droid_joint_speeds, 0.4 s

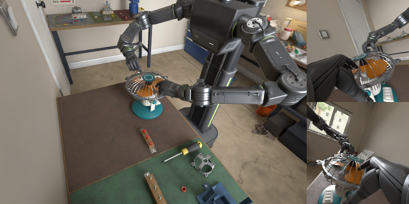R joints 59 47 -74 94 134 -41 -49, 494 -49 177, -19 58 -79, 42 78 47, 56, tips 13 -10 103, 13 81 106, 5 36 63, -8 34 55, -18 33 50. L joints 56 66 -74 107 137 -31 -48, 474 138 179, -6 -59 -81, -59 67 -45, 56, tips 13 11 103, 13 -79 106, 5 -37 63, -8 -34 56, -18 -33 50. Torso joints 734. Base. Camera 848 593 651, -42 -60 -68, -85 53 6

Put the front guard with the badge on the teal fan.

[0.05, 0.01, -0.07, -0.05, 0.10, -0.02, -0.10, 0.30, 0.000, 0.000, 0.000, 0.000, 0.000, 0.000, 0.000, 0.000, 0.000, 0.000, 0.000, 0.000, 0.000, 0.000, 0.000, -0.03, 0.03, 0.01, 0.02, 0.02, 0.01, -0.02, 0.30, 0.000, 0.000, 0.000, -0.001, 0.004, 0.003, 0.000, 0.000, 0.000, 0.000, 0.000, 0.000, 0.000, 0.000, 0.000, -0.002, 0.000, 0.000, 0.000]
